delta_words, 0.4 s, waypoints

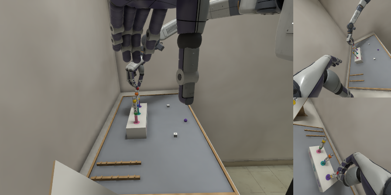R -62 221 688, 1 100 0, -83 1 -55, 3, tips 15 37 124, 23 56 125, 6 54 125, -10 41 57, -22 41 51. L 15 45 198, -11 97 23, 39 26 -88, 96, tips 15 12 123, 21 -106 124, 4 -106 125, -13 -107 122, -28 -104 102. Base. Camera 408, -3 39 92, 100 7 0

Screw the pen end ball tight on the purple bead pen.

R up 1 near 1 cw 25 close 3t502513495i499493497m500494497r500502499l500500499 L right 0 B500500500
